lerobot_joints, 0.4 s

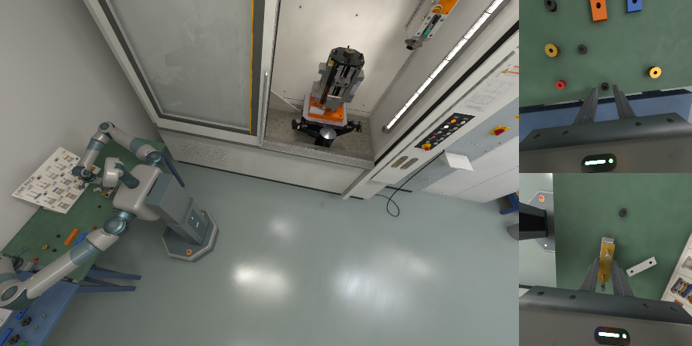R joints 100 23 -102 116 -85 79 1, 503 -48 82, 0 0 -100, 100 -1 0, 27. L joints 106 65 -120 90 -83 74 -68, 592 523 36, 0 0 -100, -100 1 0, 36. Torso joints 686. Base. Camera -731 395 1460, 5 -52 -85, -98 -18 5
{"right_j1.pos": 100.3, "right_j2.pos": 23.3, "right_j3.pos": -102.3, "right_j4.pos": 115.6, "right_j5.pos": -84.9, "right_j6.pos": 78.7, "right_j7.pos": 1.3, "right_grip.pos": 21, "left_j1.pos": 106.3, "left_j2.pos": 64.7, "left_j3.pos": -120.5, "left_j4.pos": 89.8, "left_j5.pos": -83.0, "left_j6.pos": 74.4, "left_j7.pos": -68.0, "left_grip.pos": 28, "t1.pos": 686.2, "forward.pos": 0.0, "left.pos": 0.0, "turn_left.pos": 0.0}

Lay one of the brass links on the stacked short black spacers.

{"right_j1.pos": 98.4, "right_j2.pos": 23.0, "right_j3.pos": -104.0, "right_j4.pos": 115.6, "right_j5.pos": -87.6, "right_j6.pos": 77.1, "right_j7.pos": 2.0, "right_grip.pos": 12, "left_j1.pos": 103.9, "left_j2.pos": 64.1, "left_j3.pos": -120.8, "left_j4.pos": 89.4, "left_j5.pos": -83.7, "left_j6.pos": 71.7, "left_j7.pos": -67.5, "left_grip.pos": 28, "t1.pos": 686.1, "forward.pos": 0.0, "left.pos": 0.0, "turn_left.pos": 0.0}
